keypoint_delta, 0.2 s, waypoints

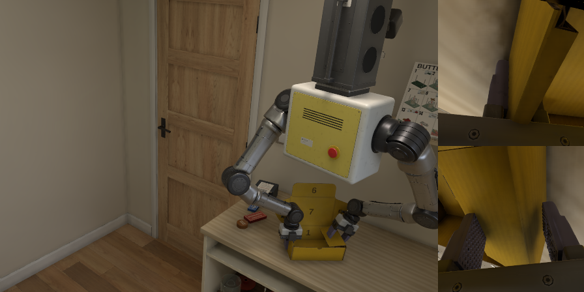R 596 1002 1429, -42 91 -3, 91 42 5, 62. L 378 1050 1416, 0 100 0, 100 0 5, 9. Base. Camera 1076, 2 38 93, 100 -6 0

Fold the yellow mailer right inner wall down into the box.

R477496498538529502539501502 L499512499497499502506499502 B500500500
